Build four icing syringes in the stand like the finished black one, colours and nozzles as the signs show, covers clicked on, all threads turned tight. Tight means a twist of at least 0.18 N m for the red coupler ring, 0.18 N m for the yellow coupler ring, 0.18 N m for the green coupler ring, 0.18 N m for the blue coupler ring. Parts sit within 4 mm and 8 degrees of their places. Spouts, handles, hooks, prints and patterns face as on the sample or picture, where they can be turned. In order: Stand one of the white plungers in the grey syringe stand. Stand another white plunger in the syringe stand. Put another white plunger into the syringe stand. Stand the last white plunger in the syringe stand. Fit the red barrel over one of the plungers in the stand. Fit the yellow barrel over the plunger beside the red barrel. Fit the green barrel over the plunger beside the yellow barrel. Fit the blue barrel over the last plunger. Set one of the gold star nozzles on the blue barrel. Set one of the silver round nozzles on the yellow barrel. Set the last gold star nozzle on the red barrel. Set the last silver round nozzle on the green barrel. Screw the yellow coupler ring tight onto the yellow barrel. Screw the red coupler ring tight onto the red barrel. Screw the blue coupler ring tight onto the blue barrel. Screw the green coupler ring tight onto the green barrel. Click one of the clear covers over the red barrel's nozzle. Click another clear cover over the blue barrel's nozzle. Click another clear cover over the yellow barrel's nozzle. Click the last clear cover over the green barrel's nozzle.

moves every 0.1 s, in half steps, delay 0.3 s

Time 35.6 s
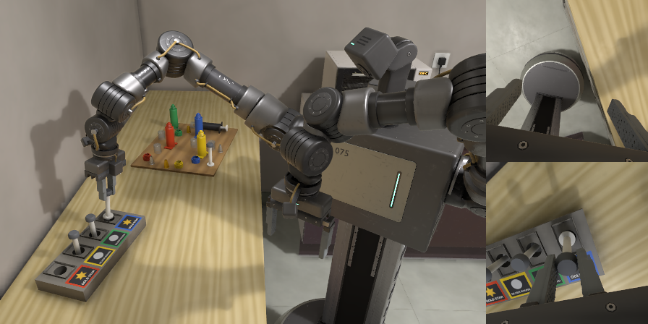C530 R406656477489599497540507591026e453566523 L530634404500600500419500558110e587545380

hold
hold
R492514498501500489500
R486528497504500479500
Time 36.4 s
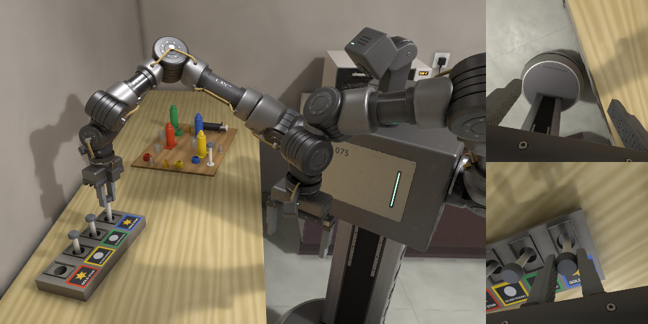C530 R404662477497600499540502591026e450569519 L530634404500600500419500558110e588545380

R502500501
hold
hold
hold
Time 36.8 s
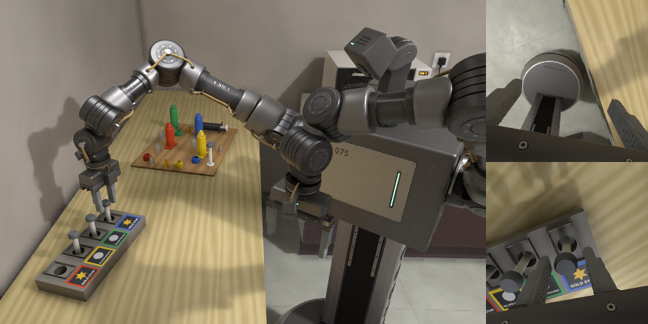C530 R404664477500600499541501591043e448571516 L530634404500600500419500558110e587545380

hold
hold
hold
R500478500
R500454500
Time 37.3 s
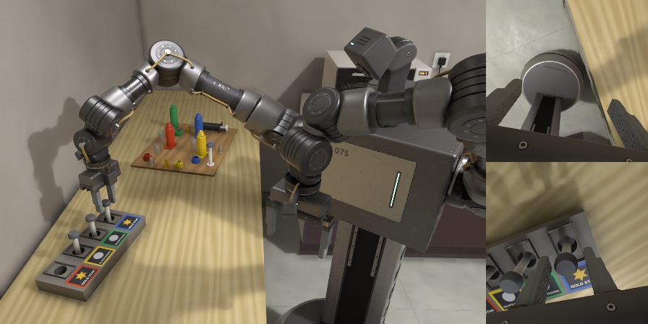C530 R404665477500600499541501591043e448571516 L530634404500600500419500558110e587545380

R504424502
R509412509502504501500
R526422533504516505500
R544444563505530507500
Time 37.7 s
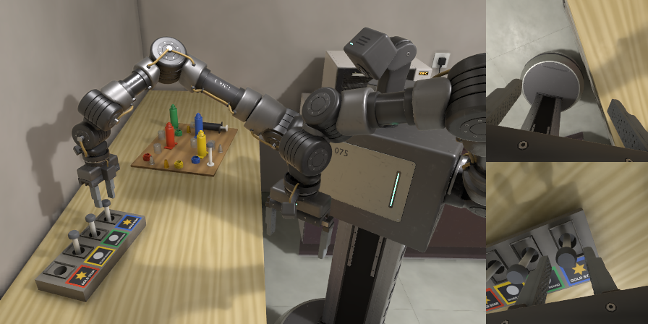C530 R404659477500600499541501591043e450568516 L530634404500600500419500558110e587545380

R556468583505538507500e545480588
R562482590507544508500e552476583
R565494592509546509500e557472572
R566498590510544507500e557478568
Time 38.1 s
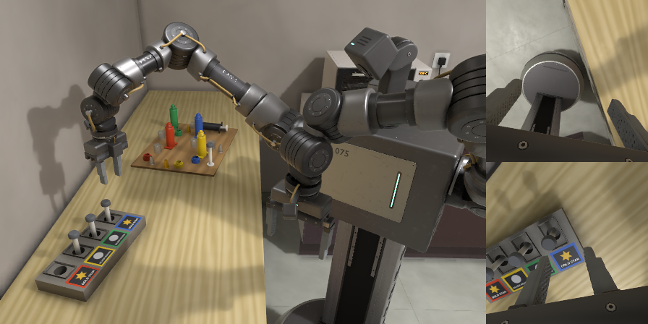C530 R410644485496600501553501585043e457560523 L530634404500600500419500558110e587545380

R568500591511544505500e558476557
R567502593511544505500e561472547
R567502593512544506500e559478544
R568502591512544504500e556488544
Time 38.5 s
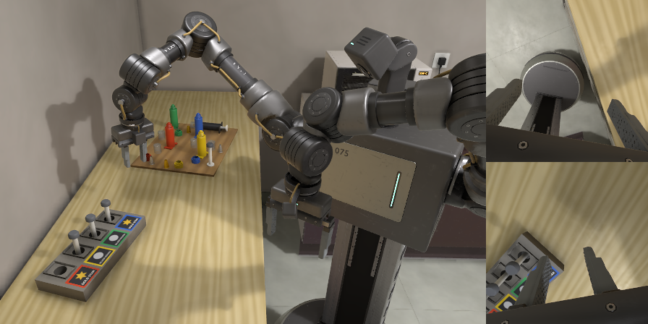C530 R423642504492599508577501564043e468556540 L530634404500600500419500558110e587545380

R568502591512544504500e553490541
R568500591513544502500e555490537
R567500593513544502500e555490533
R570500592513544500500
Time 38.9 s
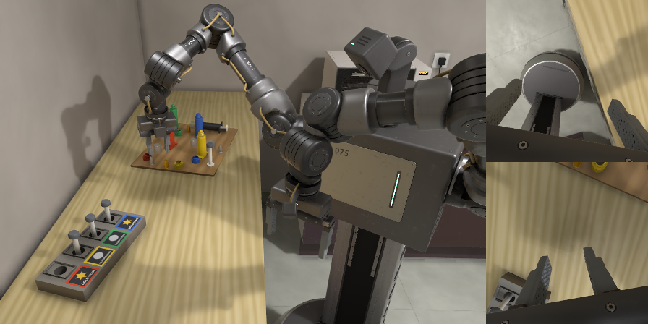C530 R437643524492598519593501537043e480552551 L530634404500600500419500558110e587545380

R571500590513544500500
R571500590513544500500
R568500591513544497500
R569502589511544497500e545480500
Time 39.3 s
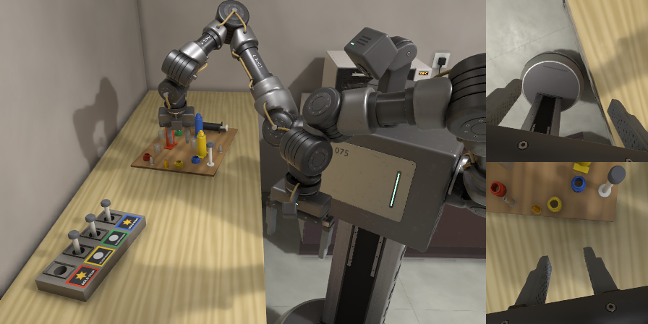C530 R451643543498596529600500506043e492550558 L530634404500600500419500558110e587545380

R565512583511542497500e536482496
R561520574511536497500
R541536548508524497500
R518548523
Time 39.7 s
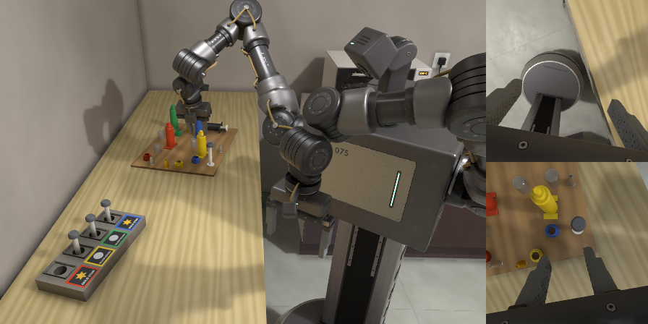C530 R465644562509593535597500474043e503548563 L530634404500600500419500558110e587545380

R504542506501504498500
R500526500
hold
R501502498
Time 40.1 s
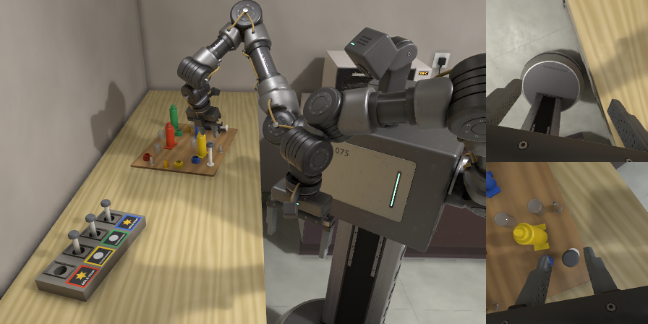C530 R473652570516591537592500460043e505550565 L530634404500600500419500558110e588545380

hold
hold
hold
R501510498
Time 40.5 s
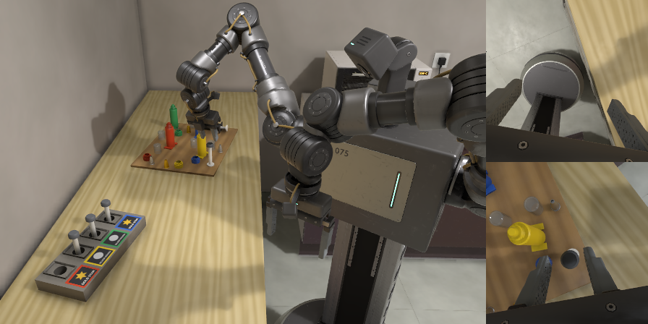C530 R472654570517591537591500459043e503553567 L530634404500600500419500558110e588545380

R502524496
R501536498
R500540500
R500532500
